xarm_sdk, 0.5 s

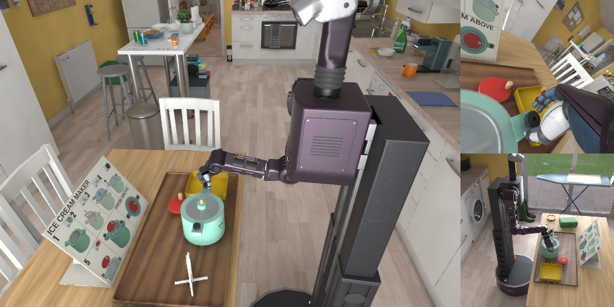R 431 -254 156, 1 1 -100, 63 -78 0, 35, tips 12 16 105, 20 64 106, 6 63 106, -8 34 55, -18 33 49. Base. Camera 164 677 956, 14 -82 -56, -99 -16 -2
arm.set_servo_cartesian([431.2, -254.4, 155.8, 180.0, -1.1, 39.0])
arm.set_gripper_position(370)
arm.move_thumb(12.4, 15.6, 104.5)
arm.move_index(20.4, 63.6, 105.8)
arm.move_middle(5.7, 62.9, 105.6)
arm.move_ring(-8.4, 34.1, 55.2)
arm.move_little(-17.8, 32.8, 49.4)
base.move(0.0, 0.0, 0.0)

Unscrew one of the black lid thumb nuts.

arm.set_servo_cartesian([428.5, -253.3, 153.5, 180.2, 0.0, 29.5])
arm.move_thumb(12.5, 15.6, 104.5)
arm.move_index(20.5, 64.2, 105.8)
arm.move_ring(-8.4, 34.2, 55.3)
arm.move_little(-17.9, 33.0, 50.5)
